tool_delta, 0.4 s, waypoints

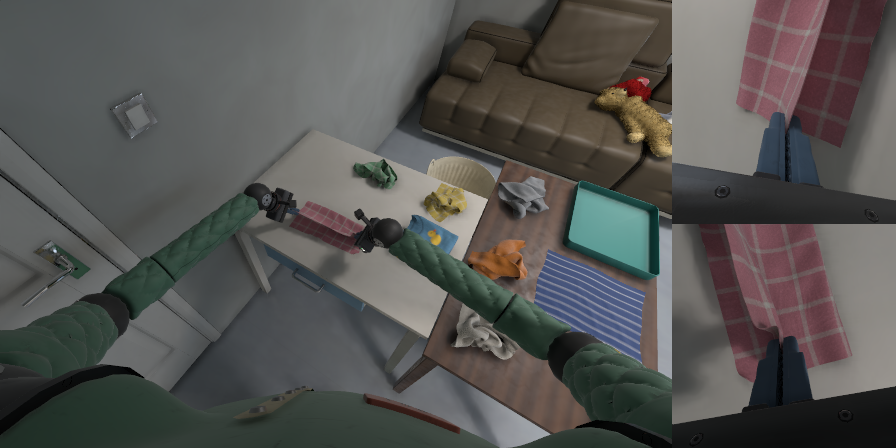R 81 870 584, -33 81 49, 54 -26 80, 2. L -153 870 699, 45 81 37, -36 55 -76, 2. Base. Head 6 53. Camera 1688, 0 81 59, 100 0 0

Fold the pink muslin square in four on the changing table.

R491486512498500499504 L497518510502501500498 B500500500
